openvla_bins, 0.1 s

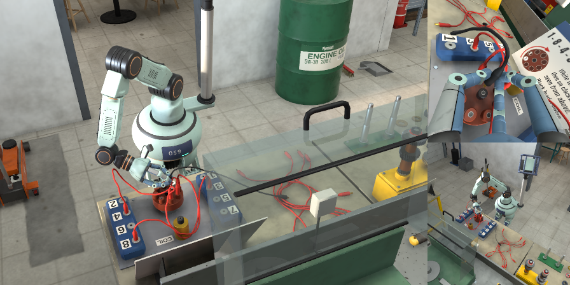R -174 147 1673, 90 42 8, -21 59 -78, 7, tips 0 -23 146, 8 4 144, -2 2 146. Base. Camera 1280, -3 -80 -60

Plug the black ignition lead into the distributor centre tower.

125 132 130 128 128 128 14 128 126 128 129 129 128 127 129 129 128 128 128
